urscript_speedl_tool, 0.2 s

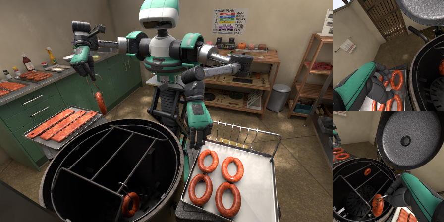R -339 272 685, 19 98 -4, -16 -1 -99, 0, tips 9 42 124, 18 47 124, 6 45 63, -10 43 56, -22 41 51. L 62 414 419, -7 100 -2, -15 1 99, 31, tips 15 -24 124, 24 -69 125, 7 -70 125, -10 -40 66, -21 -39 59. Base. Camera 1566, -3 56 83, 100 6 0

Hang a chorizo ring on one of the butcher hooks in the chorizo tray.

speedl(in_tool([-0.050, 0.076, 0.003, -0.19, -0.02, 1.03]), a=5) # right
rq_move(255) # right
set_thumb([0.000, 0.000, 0.000]) # right
set_index([0.000, 0.000, 0.000]) # right
set_middle([0.000, 0.000, 0.000]) # right
set_ring([0.000, 0.000, 0.000]) # right
set_little([0.000, 0.000, 0.000]) # right
speedl(in_tool([-0.143, -0.177, 0.081, 0.07, -0.04, -1.23]), a=5) # left
rq_move(173) # left
set_thumb([0.000, 0.000, 0.000]) # left
set_index([0.000, 0.000, 0.000]) # left
set_middle([0.000, 0.000, 0.000]) # left
set_ring([0.000, 0.000, 0.000]) # left
set_little([0.000, 0.000, 0.000]) # left
set_base([0.000, 0.000, 0.00])
